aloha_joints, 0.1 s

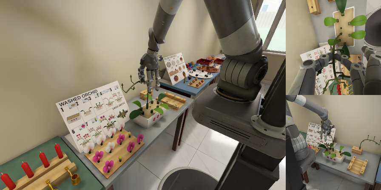R joints -69 39 -81 130 52 50 124, 528 7 315, 28 -2 -96, -94 18 -28, 1, tips 0 -13 175, 30 95 176, 0 11 177, -30 94 177. Torso joints 839. Base. Camera 24 621 642, 56 -67 -48, -76 -65 3
[-1.207, 0.687, -1.406, 2.274, 0.916, 0.873, 2.158, 0.00, 0.000, -0.013, 0.175, 0.030, 0.095, 0.176, 0.000, 0.011, 0.177, -0.030, 0.094, 0.177, 0.839, 0.000, 0.000, 0.000]

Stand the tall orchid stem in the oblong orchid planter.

[-1.183, 0.692, -1.382, 2.270, 0.924, 0.878, 2.149, 0.00, 0.000, 0.009, 0.164, 0.030, 0.095, 0.176, 0.000, -0.023, 0.157, -0.030, 0.094, 0.177, 0.838, 0.000, 0.000, 0.000]
